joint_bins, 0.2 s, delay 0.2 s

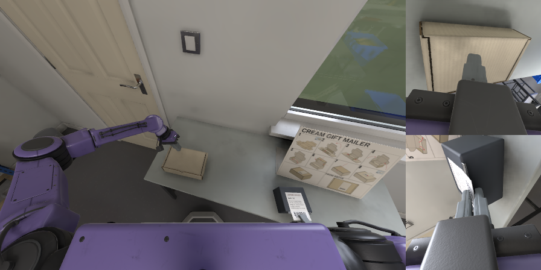R joints 4 97 69 116 -123 93 44, 158 -432 80, 90 10 -43, -44 2 -90, 8. L joints 79 45 76 92 -58 -65 42, 493 134 110, -9 -40 -91, -21 -89 41, 0. Torso joints 844. Base. Head 0 55. Camera 122 -1 769, 57 0 -82, 0 -100 0

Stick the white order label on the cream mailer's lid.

128 128 127 129 127 129 127 0 128 129 128 129 128 128 128 0 128 128 128 128 128 128
